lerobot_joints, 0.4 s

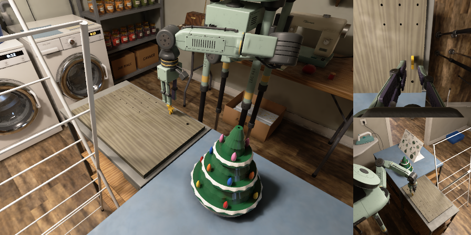R joints -66 109 73 134 -115 -89 23, 542 -33 109, 0 1 -100, -100 6 0, 28. Torso joints 605. Base. Camera 1077 446 591, -59 -49 -63, -64 77 1
{"j1.pos": -66.1, "j2.pos": 109.0, "j3.pos": 73.0, "j4.pos": 134.3, "j5.pos": -115.2, "j6.pos": -88.8, "j7.pos": 22.8, "grip.pos": 23, "t1.pos": 604.6, "forward.pos": 0.0, "left.pos": 0.0, "turn_left.pos": 0.0}

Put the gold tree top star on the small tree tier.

{"j1.pos": -66.0, "j2.pos": 108.5, "j3.pos": 73.6, "j4.pos": 135.0, "j5.pos": -114.6, "j6.pos": -87.9, "j7.pos": 21.8, "grip.pos": 23, "t1.pos": 604.6, "forward.pos": 0.0, "left.pos": -0.1, "turn_left.pos": 0.0}
